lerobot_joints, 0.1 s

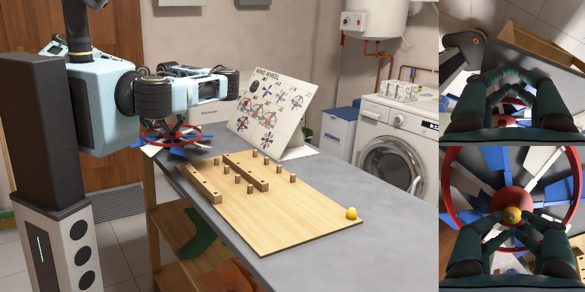R joints 88 14 -90 93 -93 90 -42, 433 17 81, 0 0 -100, 51 -86 0, 25, tips 18 -20 131, 19 21 131, -19 12 129, -19 -10 129. L joints 108 42 -124 94 -68 63 33, 501 184 45, -3 -17 -99, 99 -15 0, 0, tips 19 5 130, 19 -8 130, -19 -7 131, -19 7 131. Torso joints 688. Base. Camera -609 -862 553, 78 50 -37, 54 -84 0
{"right_j1.pos": 87.6, "right_j2.pos": 14.3, "right_j3.pos": -89.8, "right_j4.pos": 92.9, "right_j5.pos": -92.6, "right_j6.pos": 89.7, "right_j7.pos": -42.4, "right_grip.pos": 22, "right_thumb_x.pos": 18.3, "right_thumb_y.pos": -20.2, "right_thumb_z.pos": 131.0, "right_index_x.pos": 18.6, "right_index_y.pos": 20.6, "right_index_z.pos": 131.1, "right_middle_x.pos": -18.6, "right_middle_y.pos": 11.7, "right_middle_z.pos": 128.9, "right_ring_x.pos": -18.6, "right_ring_y.pos": -10.0, "right_ring_z.pos": 128.7, "left_j1.pos": 108.4, "left_j2.pos": 42.2, "left_j3.pos": -124.0, "left_j4.pos": 93.7, "left_j5.pos": -68.1, "left_j6.pos": 62.7, "left_j7.pos": 32.7, "left_grip.pos": 0, "left_thumb_x.pos": 18.6, "left_thumb_y.pos": 4.9, "left_thumb_z.pos": 130.1, "left_index_x.pos": 18.6, "left_index_y.pos": -8.2, "left_index_z.pos": 130.2, "left_middle_x.pos": -18.6, "left_middle_y.pos": -6.5, "left_middle_z.pos": 130.7, "left_ring_x.pos": -18.6, "left_ring_y.pos": 6.5, "left_ring_z.pos": 130.6, "t1.pos": 687.9, "forward.pos": 0.0, "left.pos": 0.0, "turn_left.pos": 0.0}

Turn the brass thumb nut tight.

{"right_j1.pos": 87.1, "right_j2.pos": 11.9, "right_j3.pos": -89.3, "right_j4.pos": 91.2, "right_j5.pos": -93.0, "right_j6.pos": 90.3, "right_j7.pos": -1.8, "right_grip.pos": 9, "right_thumb_x.pos": 18.3, "right_thumb_y.pos": -17.2, "right_thumb_z.pos": 130.0, "right_index_x.pos": 18.6, "right_index_y.pos": 15.6, "right_index_z.pos": 130.1, "right_middle_x.pos": -18.6, "right_middle_y.pos": 14.6, "right_middle_z.pos": 129.3, "right_ring_x.pos": -18.6, "right_ring_y.pos": -12.9, "right_ring_z.pos": 129.2, "left_j1.pos": 108.4, "left_j2.pos": 42.1, "left_j3.pos": -123.9, "left_j4.pos": 93.7, "left_j5.pos": -68.0, "left_j6.pos": 62.8, "left_j7.pos": 32.7, "left_grip.pos": 0, "left_thumb_x.pos": 18.6, "left_thumb_y.pos": 2.6, "left_thumb_z.pos": 129.2, "left_index_x.pos": 18.6, "left_index_y.pos": -4.4, "left_index_z.pos": 128.9, "left_middle_x.pos": -18.6, "left_middle_y.pos": -2.7, "left_middle_z.pos": 129.1, "left_ring_x.pos": -18.6, "left_ring_y.pos": 2.8, "left_ring_z.pos": 129.1, "t1.pos": 687.8, "forward.pos": 0.1, "left.pos": 0.1, "turn_left.pos": 0.0}
